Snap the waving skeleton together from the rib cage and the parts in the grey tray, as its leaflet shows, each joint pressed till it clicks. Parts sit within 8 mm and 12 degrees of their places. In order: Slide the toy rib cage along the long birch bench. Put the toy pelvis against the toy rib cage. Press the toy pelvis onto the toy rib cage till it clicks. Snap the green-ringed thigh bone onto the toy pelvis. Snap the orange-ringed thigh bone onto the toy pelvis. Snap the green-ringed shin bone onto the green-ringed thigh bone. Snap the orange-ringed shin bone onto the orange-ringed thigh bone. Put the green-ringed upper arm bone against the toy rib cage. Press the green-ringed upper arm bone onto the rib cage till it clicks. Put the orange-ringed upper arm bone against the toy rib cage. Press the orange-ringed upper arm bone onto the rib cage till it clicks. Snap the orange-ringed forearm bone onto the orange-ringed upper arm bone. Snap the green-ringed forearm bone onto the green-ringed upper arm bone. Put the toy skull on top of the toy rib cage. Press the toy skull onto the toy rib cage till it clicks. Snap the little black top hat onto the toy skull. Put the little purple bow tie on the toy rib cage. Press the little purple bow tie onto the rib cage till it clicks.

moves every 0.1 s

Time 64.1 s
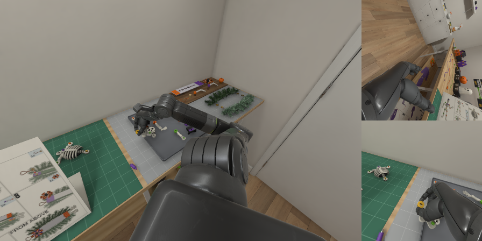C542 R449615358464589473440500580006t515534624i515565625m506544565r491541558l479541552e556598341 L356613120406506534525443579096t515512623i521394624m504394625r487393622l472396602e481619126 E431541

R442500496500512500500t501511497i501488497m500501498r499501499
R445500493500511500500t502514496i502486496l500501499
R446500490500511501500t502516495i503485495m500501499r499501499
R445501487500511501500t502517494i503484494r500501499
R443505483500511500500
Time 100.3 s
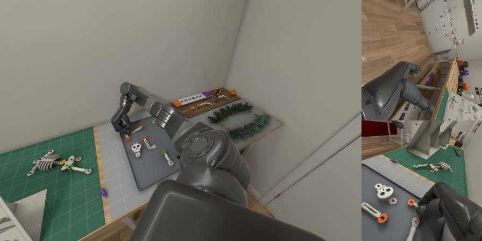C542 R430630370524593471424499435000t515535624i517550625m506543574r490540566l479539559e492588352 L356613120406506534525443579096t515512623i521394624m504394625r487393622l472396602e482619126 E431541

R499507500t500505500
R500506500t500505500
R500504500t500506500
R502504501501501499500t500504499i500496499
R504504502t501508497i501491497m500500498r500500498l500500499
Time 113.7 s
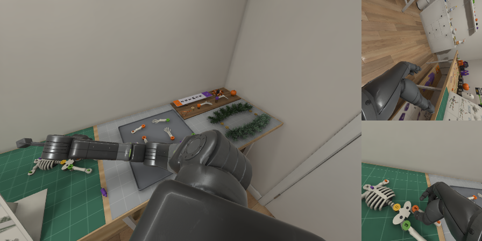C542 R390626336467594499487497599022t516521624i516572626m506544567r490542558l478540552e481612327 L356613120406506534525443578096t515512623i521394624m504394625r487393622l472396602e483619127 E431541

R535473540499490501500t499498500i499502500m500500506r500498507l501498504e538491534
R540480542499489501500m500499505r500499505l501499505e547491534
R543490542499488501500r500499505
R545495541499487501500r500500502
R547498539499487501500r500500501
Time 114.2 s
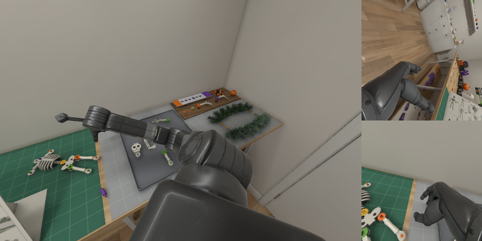C542 R408618355466594491469498595025t515519624i515574626m506544574r490540566l479538559e503608343 L356613120406506534525443578096t515512623i521394624m504394625r487393622l472396602e482619126 E431541

R549499536499487501500
R551500534499487501500
R552500532499487501500
R552500529499487502500
R553500526499486501500
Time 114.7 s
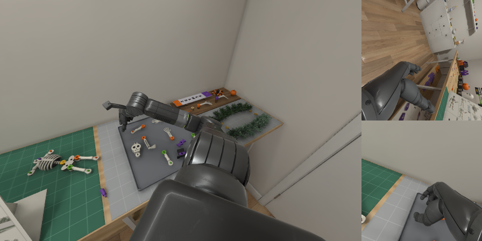C542 R431618371467593483449498586025t515519624i515574626m506544574r490540566l479539560e535598349 L356613120406506534525443579096t515512623i521394624m504394625r487393622l472396602e482619126 E431541

R554500523499486501500
R556500522499486501500
R557500519498486501500e537507476
R557500516498486500500
R557500512499485500500
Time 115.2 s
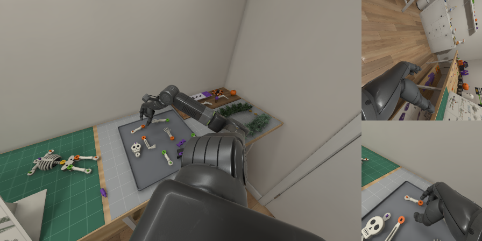C542 R458617380470592473431498572025t515519624i515574626m506544574r490540566l479539560e556597341 L356613120406506534525443579096t515512623i521394624m504394625r487393622l472396602e482619126 E431541

R558501509499485500500
R559501506498485500500
R559501503498484500500
R558500499498484500500
R558501495498484500500
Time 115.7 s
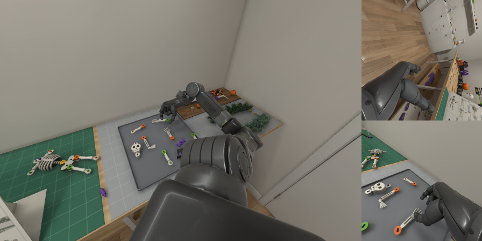C542 R486617383476591465415498553025t515519624i515574626m506544574r490540566l479539560e565599332 L356613120406506534525443579096t515512623i521394624m504394625r487393622l472396602e481619126 E431541

R557501491497484500500
R556503488497483499500
R555507485497482499500
R552513482497483499500
R541519483498486499500
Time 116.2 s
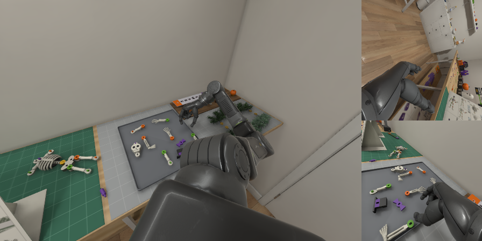C542 R513620378486590458404499530025t515519624i515574626m506544574r490540566l479539560e571599326 L356613120406506534525443579096t515512623i521394624m504394625r487393622l472396602e481619126 E431541

R529522486498490499500
R514517492499494499500
R505511497
hold
R499502500
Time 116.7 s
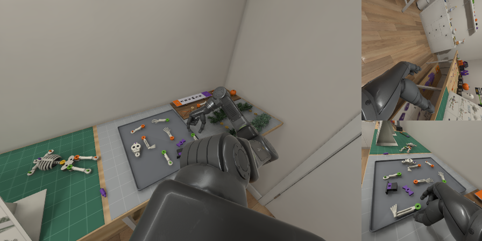C542 R521626374490589456402499520025t515519624i515574626m506544574r490540566l479539560e573600322 L356613120406506534525443579096t515512623i521394624m504394625r487393622l472396602e481619126 E431541

hold
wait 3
R498499500
R497499499
hold
R498499499
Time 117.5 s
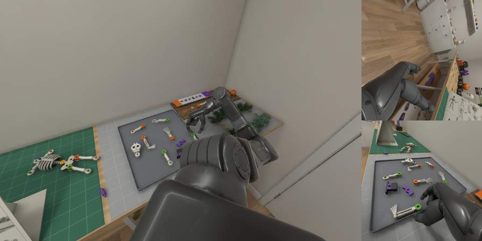C542 R521627374491589456402500521025t515519624i515574626m506544574r490540566l479539560e573600322 L356613120406506534525443579096t515512623i521394624m504394625r487393622l472396602e481619126 E431541

hold
hold
R500500497t500505500i500495500
R501501495
R501502493i500495500
R501503493t500504500i500494500
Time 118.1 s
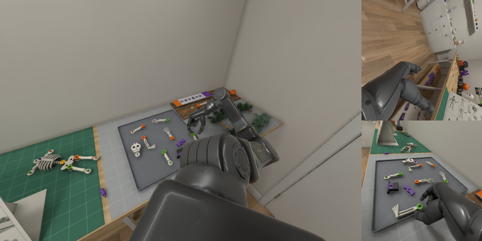C542 R521627372491589456402500520018t516523624i515570626m507544574r490540566l479539560e573600321 L356613120406506534525443579096t515512623i521394624m504394625r487393622l472396602e481619126 E431541

R501503493
R501503493500499500500t500503500i500494500
R501502493t499504500i500494500e505498494
R501503493i500494500e505499493
R501502493t500504500i501494500
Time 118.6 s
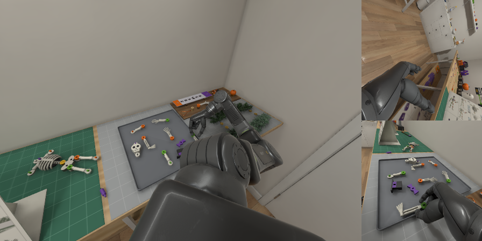C542 R522629369491589456402500520009t515528624i515561626m507544574r490540566l479539560e575601318 L356613120406506534525443579096t515512623i521394624m504394625r487393622l472396602e481619126 E431541

R500503493t500504500i501494500
R501502493t500504500i501494500
R501503494t500504500i501494500
R500504496t500504500i500494499
R499506498t500504500i500496499
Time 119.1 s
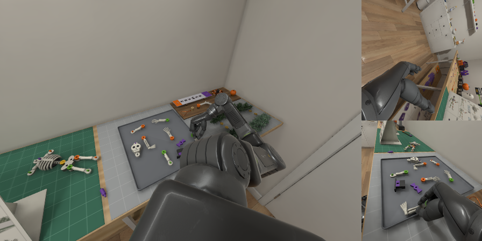C542 R523630366491589456402500520000t515533624i517554626m507544574r490540566l479539560e576602315 L356613120406506534525443579096t515512623i521394624m504394625r487393622l472396602e481619127 E431541

R499506499t500504500
R499504500t500505500
R495504498t500505498i501495498
R491504496t500507498i501493498m500500498r500500498l500501498
R486504493m500500497r500500497
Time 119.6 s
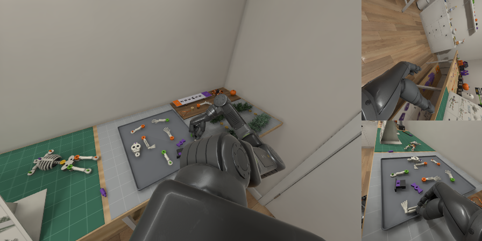C542 R522631366491589456402500519000t516536624i517550625m507544574r490540566l479539559e575603315 L356613120406506534525443579096t515512623i521394624m504394625r487393622l472396602e481619127 E431541

R484503491m500500497l500500498
R485503492m500500497r500500497l500501498
R488503493
R493500496
R496497498
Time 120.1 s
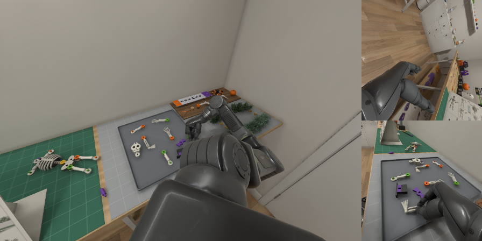C542 R517631362491589456402500519000t516536624i517549625m507544570r490540562l478540556e575604314 L356613120406506534525443579096t515512623i521394624m504394625r487393622l472396602e481619127 E431541

Ri501495498m500500499r500501499l501500499
R499498500
Rt500510497i501493497m500500499r500501499
Rt500511497i501492497m500500498r500501499l500500499
Rt501511497i502491497r500501498l500500498
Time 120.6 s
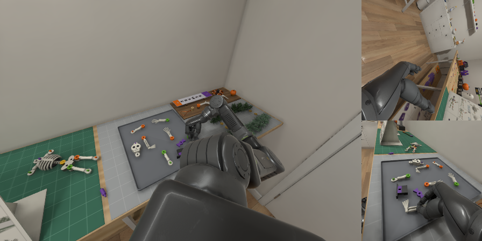C542 R517631362491589456402500520000t515539624i517549625m507544568r490541560l479540555e575604313 L356613120406506534525443579096t515512623i521394624m504394625r487393622l472396602e481619127 E431541

R498498504t501508498i501493498r500500499l500500499
R496496510t500496499i499505500m500500503r500500502l500500502
R494494514t500485500i498520501m500500506r500500502l500500502
R494494515t500481500i498525501m500500506r500497504l501498503
R495494513m500500504r500498504l501498503
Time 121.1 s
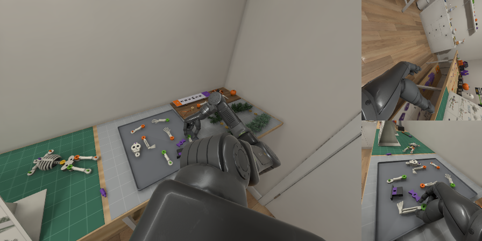C542 R515629367491589455402500520017t515524624i515568626m507544573r490540563l479539557e574603317 L356613120406506534525443579096t515512623i521394624m504394625r487393622l472396602e481619126 E431541

R496495511t500492500i499511499
R496496509
R497497507r500501501l500501501
R497498505r500501501
R498498504
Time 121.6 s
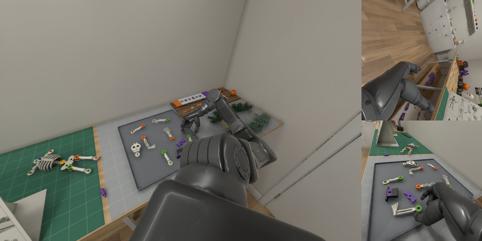C542 R514628370491589455402500520025t515519624i515574625m507543574r490540566l479539559e572602321 L356613120406506534525443579096t515512623i521394624m504394625r487393622l472396602e481619126 E431541

hold
hold
hold
R500502499500504499500
R501505498500509499500
R501507498500512499500
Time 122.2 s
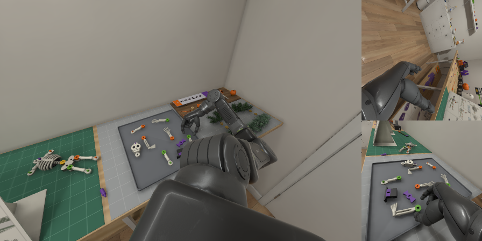C542 R514628370489589456403500524025t515519624i515574625m507543574r490540566l479539559e572602320 L356613120406506534525443579096t515512623i521394624m504394625r487393622l472396602e481619126 E431541

R501507498500512500500
R500505498500508500500
R500503499
R499501500
hold
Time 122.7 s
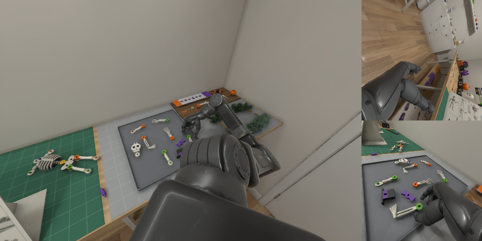C542 R514631370484589457406500535025t515519624i515574625m507543574r490540566l479539559e573605316 L356613120406506534525443579096t515512623i521394624m504394625r487393622l472396602e481619127 E431541

hold
hold
R499504500t500503500i500497500
R499507500t500505500i500494500
R499507500
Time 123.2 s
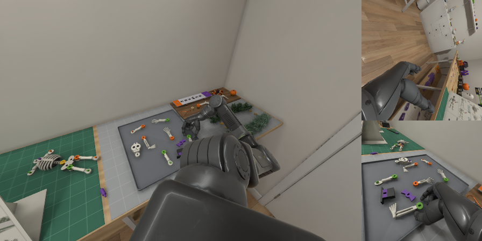C542 R514633370484589457406500535019t515523624i515571626m507543574r490540566l479539559e573605315 L356613120406506534525443579096t515512623i521394624m504394625r487393622l472396602e481619127 E431541

Rt500504500i500494500
R499501501t500503500i500494500
Rt499503500i500494500
Rt500504500i501494500
Rt500504500i501494500
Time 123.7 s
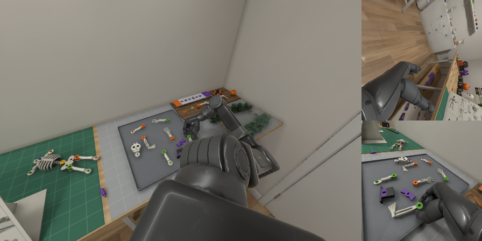C542 R514633370484589457406500535010t515527624i516562626m507543574r490540566l479539559e573605315 L356613120406506534525443579096t515512623i521394624m504394625r487393622l472396602e481619126 E431541

Rt500504500i501494500
Rt500501500i500498499
Rt501507498i501492497m500500499r500500499l500500499
Rt501514496i502487495m500500497r500500497l500500497
Rt502518495i503484494l501500497
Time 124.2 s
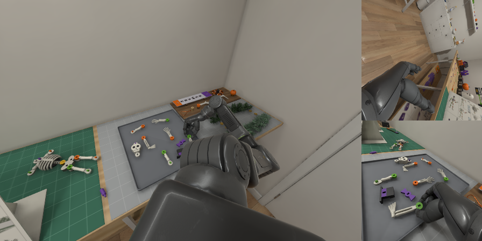C542 R514633370484589457406500535008t515529624i516560625m507544573r490540565l479539558e573605315 L356613120406506534525443579096t515512623i521394624m504394625r487393622l472396602e481619127 E431541

R498493500m500500497r500500497
R496481501500499500500i502483494m500500497r500500497l501501498
R487468503500496500500i502483494m500500497l501500498
R474459506500492500500m500500497r500500497l500500498
R459460508500488500500m500500497r500500497l500500498
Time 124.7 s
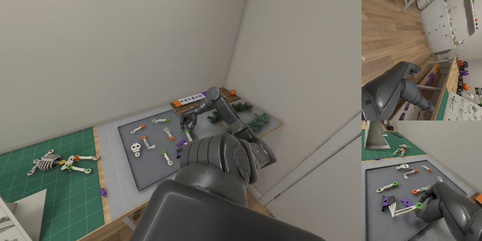C542 R508621371487589457404500529007t515529624i516559625m507544568r490540560l479539554e572602321 L356613120406506534525443579096t515512623i521394624m504394625r487393622l472396602e481619127 E431541

R448469508500486500500
R441482506499484500500m500500497r500501497l500501498
R438491503500483500500e471479543
R436496499500483500500e469477541
R436499495500484501500m500501498r499501499l500501499e467476537
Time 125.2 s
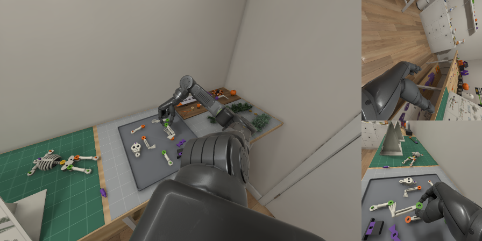C542 R481615372500589454400501502007t515529624i516559625m507544564r491541557l479540552e559592342 L356613120406506534525443579096t515512623i521394624m504394625r487393622l472396602e481619126 E431541

R438500491500485501500e466475534
R443500489500486501500
R448500487500487501500r500502499l500501499
R453499486500488501500
R457499485501490501500
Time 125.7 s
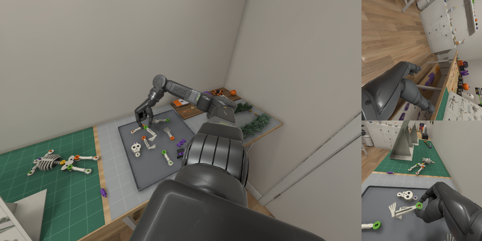C542 R457615366510589455402501479008t515529624i516559625m507545563r490543556l478542551e542580356 L356613120406506534525443579096t515512623i521394624m504394625r487393622l472396602e482619126 E431541

R458500484501490501500e460511507
R452500479500488501500e448525502
R446500473500486501500
R443499468500486501500
R445499465500486500500
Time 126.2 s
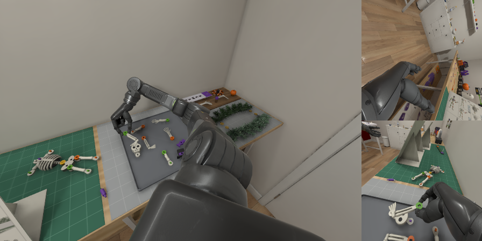C542 R437615356518589458408500462008t515529624i516559625m507545563r490543556l478542551e518588357 L356613120406506534525443579096t515512623i521394624m504394625r487393622l472396602e482619126 E431541

R448499462500486500500
R450499459501485500500
R453499457501485501500
R456500455500486501500
R458504454500487501500
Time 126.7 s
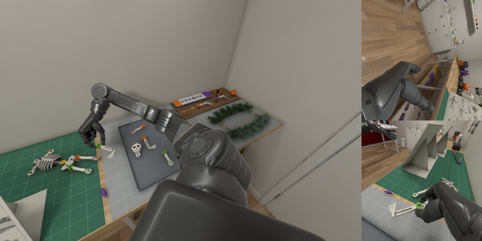C542 R413615335528589464421500439008t515529624i516559625m507545563r490543556l478542551e491592350 L356613120406506534525443579096t515512623i521394624m504394625r487393622l472396602e482619126 E431541

R461509453500487500500
R465517453500487500500
R471524457500489500500
R480527468500492501500
R489525482
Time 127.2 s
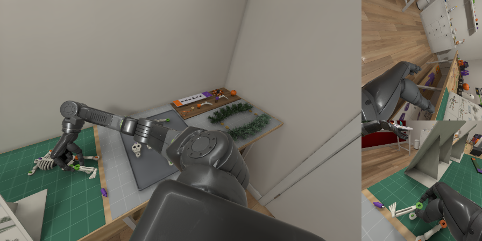C542 R400625316534589470433500426008t515529624i516559625m507545563r490543556l478542551e473593338 L356613120406506534525443579096t515512623i521394624m504394625r487393622l472396602e483619127 E431541

R497516493
R500507499500500500500
hold
hold
hold
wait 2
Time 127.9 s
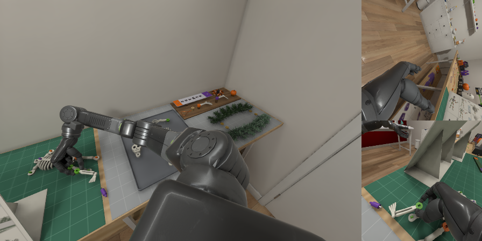C542 R399628314534589470433500426008t515529624i516559625m507545563r490543556l478542551e471595336 L356613120406506534525443579096t515512623i521394624m504394625r487393622l472396602e482619127 E431541

R502499501
hold
hold
R501500501
hold
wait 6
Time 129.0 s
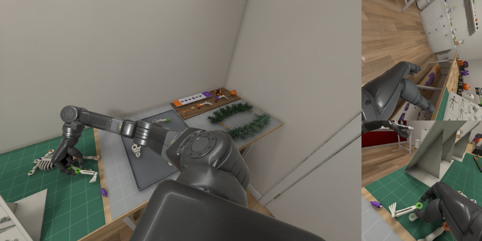C542 R399628315534589470433500426008t515529624i516559625m507545563r490543556l478542551e472595336 L356613120406506534525443579096t515512623i521394624m504394625r487393622l472396602e482619127 E431541

R506500504500499499500
R512502507500499498500
R516503510499499497500
R516503510499499497500
R511504506
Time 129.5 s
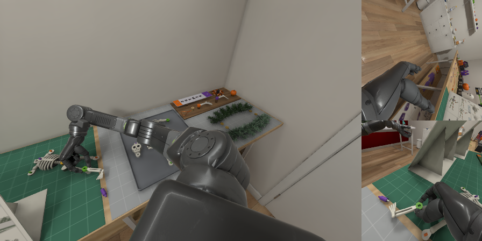C542 R404629317537588470434502425008t515529624i516559625m507545563r490543556l478542551e475596338 L356613120406506534525443579096t515512623i521394624m504394625r487393622l472396602e482619127 E431541

R505505503
R501505501
R500505501
R500506500500499500500
R500507500
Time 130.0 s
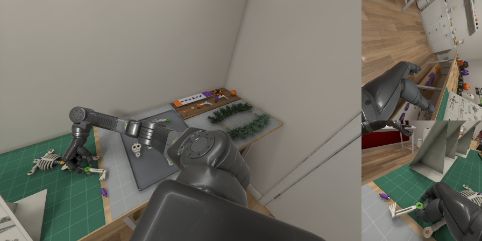C542 R406632318538587470435502424008t516529624i516559625m507545563r490543556l478542551e475597338 L356613120406506534525443579096t515512623i521394624m504394625r487393622l472396602e482619127 E431541

R501509500t501518494i502484494
R500510501
R500509501
R500509501
R501503501500501500500
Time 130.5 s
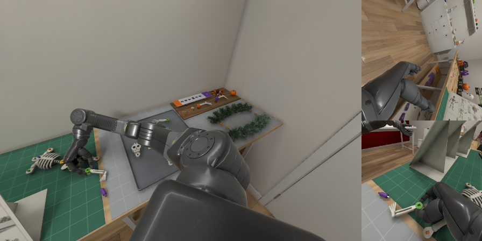C542 R405634318538588470435502424008t517529624i516559625m507545563r490543556l478542551e474597338 L356613120406506534525443578096t515512623i521394624m504394625r487393622l472396602e482619127 E431541

R501496501500502499500
R501491501
R500489501
R500490501
hold
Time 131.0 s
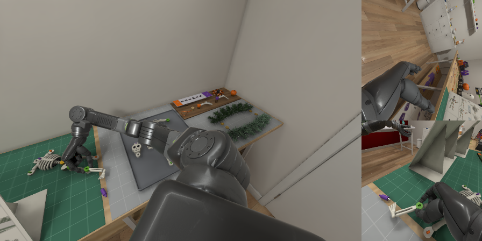C542 R406630318538587469434502425008t515529624i516559625m507545563r490543556l478542551e476597338 L356613120406506534525443579096t515512623i521394624m504394625r487393622l472396602e482619126 E431541

hold
hold
hold
R500503501t501509498i501492498
R501506501t500501500i500499500
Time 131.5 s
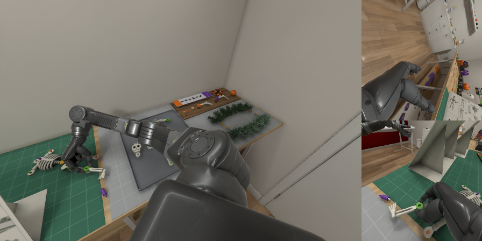C542 R405630318538587469434502425008t515529624i516559625m507545563r490543556l478542551e476596338 L356613120406506534525443579096t515512623i521394624m504394625r487393622l472396602e482619127 E431541

R501506500t500499500i500501500
Rt500498500i500501500
R500500500t500498500i500502500
R500497501t500498500i499503500
R501486502500502500500t500492500i499511500m500498503r500498504l500498503e504495507
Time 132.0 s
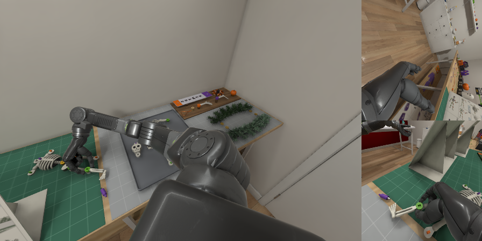C542 R406631318538587469434502425013t514526624i515562626m507545563r490543556l478542551e476597338 L356613120406506534525443579096t515512623i521394624m504394625r487393622l472396602e482619127 E431541

R503474505500505501500t501491500i500512500m500497505r500499503l500499503
R507467510500512501500t500494500m499500506r500498507l501498506
R511468515500517500500t500498500m499500506r500500504l501499503
R513477518500521500500m500501506r500500504
R513486518499522500500t500501500m500500505r500500502l500500502
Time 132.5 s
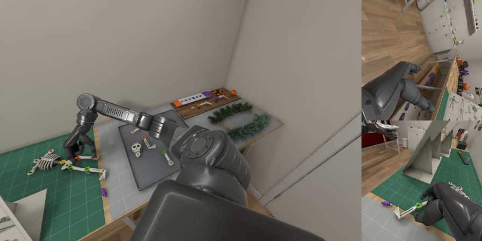C542 R409618323529588462418502443025t515519624i515574626m506543572r490542563l479540556e485595345 L356613120406506534525443579096t515512623i521394624m504394625r487393622l472396602e482619126 E431541

R513494518499523500500r500500502
R513498517500522500500r500500502
R514500517500522500500r500500502l500500502
R513500516500522501500r500499501
R514500516500522501500r500499501
